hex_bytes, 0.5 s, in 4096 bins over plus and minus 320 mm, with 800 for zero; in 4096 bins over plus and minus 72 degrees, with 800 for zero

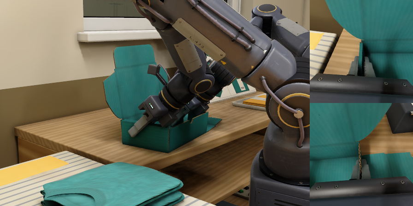R 61 305 1206, -57 74 36, 53 0 85, 2. L -46 284 1014, -65 70 29, 54 16 83, 13. Base. Camera 326, 0 20 98, 100 -1 0

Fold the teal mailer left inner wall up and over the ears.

81B8007E48038007FDFFF7E080F81D7477F8752FFF800800800
